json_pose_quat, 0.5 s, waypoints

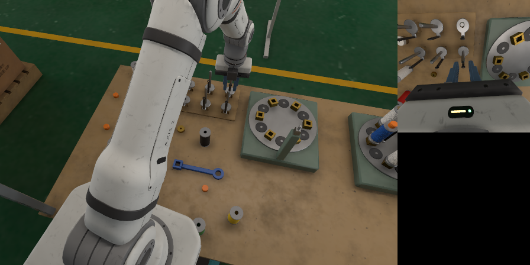R 646 -44 955, 0 0 -100, 21 -98 0, 23. Base. Camera 71 -148 1605, 47 19 -86, 36 -93 -1
{"arm": {"position": [0.646, -0.044, 0.955], "rotation": [0.000, -0.995, -0.104, 0.002], "gripper": 0.023}, "base": [0.000, 0.000, 0.000]}

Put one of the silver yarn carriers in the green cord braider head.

{"arm": {"position": [0.645, -0.043, 0.905]}}
